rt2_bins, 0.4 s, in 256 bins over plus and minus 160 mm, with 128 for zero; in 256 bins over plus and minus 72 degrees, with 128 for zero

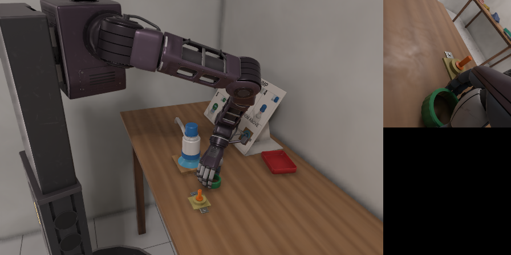R 347 -192 15, 0 0 -100, -90 -43 0, 54, tips 12 6 104, 18 72 105, 4 72 105, -11 67 102, -24 69 92. Base. Camera -197 -795 637, 53 71 -47, 81 -58 3

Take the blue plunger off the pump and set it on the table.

0 128 129 159 128 128 113 27 128 122 128 128 133 128 128 134 128 128 138 128 128 137 126 128 128 128
